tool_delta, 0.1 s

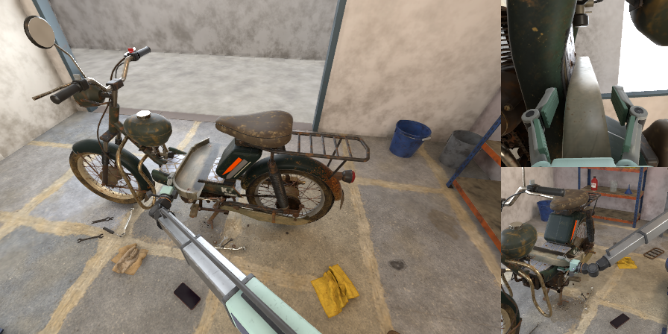R -414 881 909, 8 -3 100, 1 -100 -3, 72. Base. Head 3 41. Camera 1358, 0 66 75, 100 0 0

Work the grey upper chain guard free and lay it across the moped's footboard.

R501500495500500500500 B500500500
